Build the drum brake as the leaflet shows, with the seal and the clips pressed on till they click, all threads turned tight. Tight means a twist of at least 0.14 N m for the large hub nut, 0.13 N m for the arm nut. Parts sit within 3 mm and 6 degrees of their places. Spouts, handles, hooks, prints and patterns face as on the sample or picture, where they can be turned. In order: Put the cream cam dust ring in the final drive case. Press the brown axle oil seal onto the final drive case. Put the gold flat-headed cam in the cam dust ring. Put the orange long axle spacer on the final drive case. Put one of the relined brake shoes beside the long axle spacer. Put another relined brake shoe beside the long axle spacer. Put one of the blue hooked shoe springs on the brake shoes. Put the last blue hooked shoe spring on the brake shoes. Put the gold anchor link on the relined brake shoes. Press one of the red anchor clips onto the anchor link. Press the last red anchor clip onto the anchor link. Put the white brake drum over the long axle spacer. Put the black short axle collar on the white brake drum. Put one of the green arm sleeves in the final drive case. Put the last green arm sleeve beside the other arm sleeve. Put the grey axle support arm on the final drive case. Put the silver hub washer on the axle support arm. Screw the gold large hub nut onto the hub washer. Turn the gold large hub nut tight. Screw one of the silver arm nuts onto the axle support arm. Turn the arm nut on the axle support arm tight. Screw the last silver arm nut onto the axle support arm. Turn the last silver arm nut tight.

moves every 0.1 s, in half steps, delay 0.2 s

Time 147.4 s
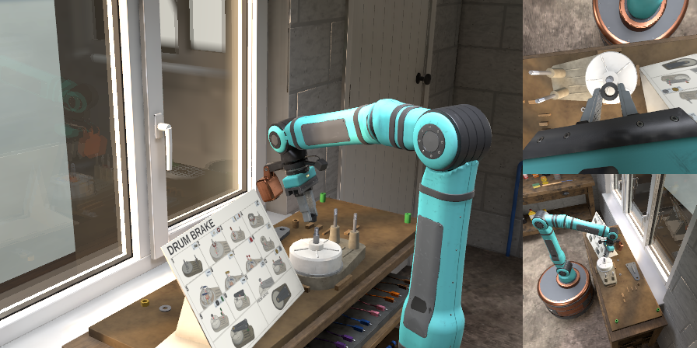C518 R540668668528595484452500412029

R503500496
hold
hold
hold
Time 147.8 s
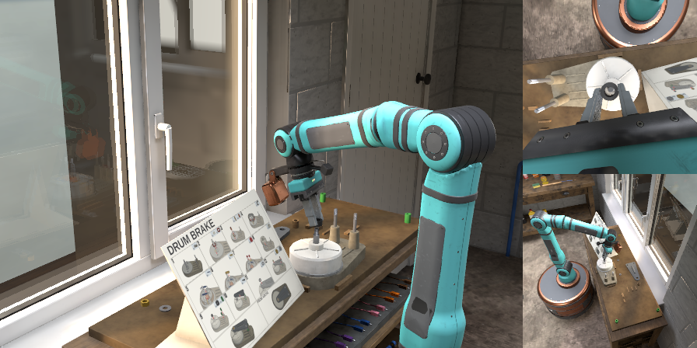C518 R542670667528595484451500413029

hold
hold
R501498497
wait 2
R499502498
R499508498502500499500
R501516497
R501524497
R502530499
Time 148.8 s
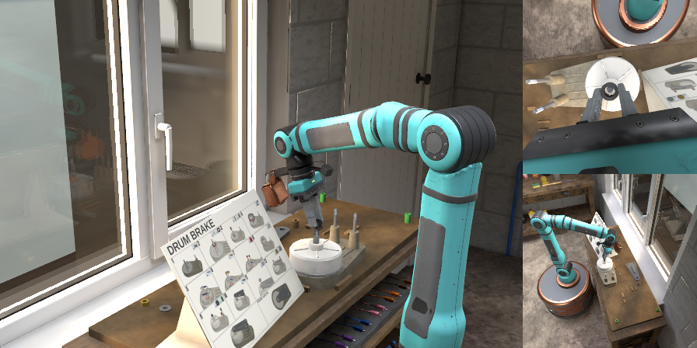C518 R541671667528595485451500413029

R502538499
R502542499
R501544497
R501536497500500500500
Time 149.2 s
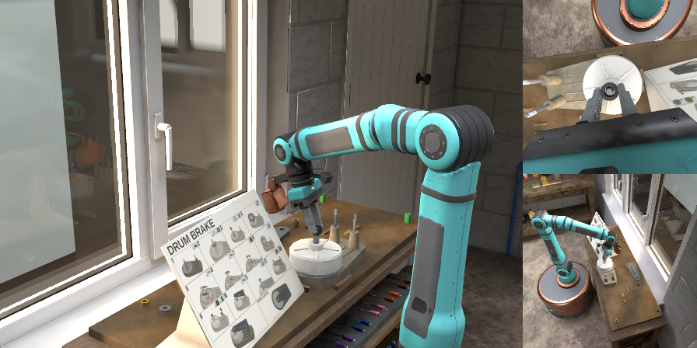C518 R542677667529595485451500413029

R501528497
R501516497
hold
hold
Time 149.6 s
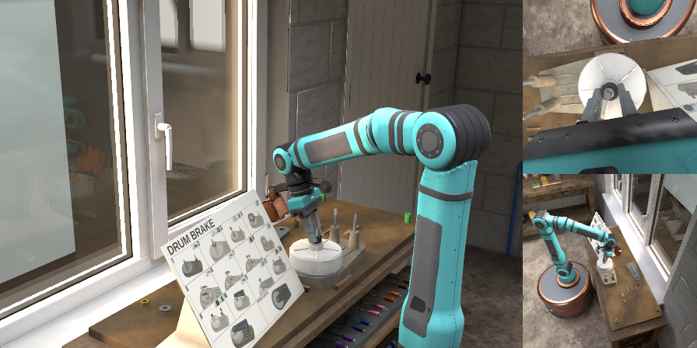C518 R542682667529595485451500413029

hold
hold
R501498497500500500510
R501498497500500500509
hold
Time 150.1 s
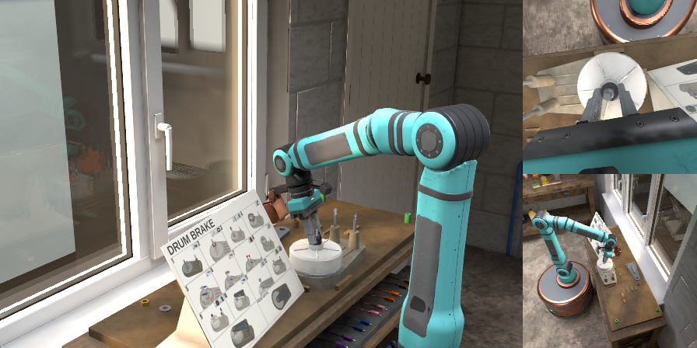C518 R542683667529595485451500413039

R500498500
R500490500
R500476500
R502452499
R505426502
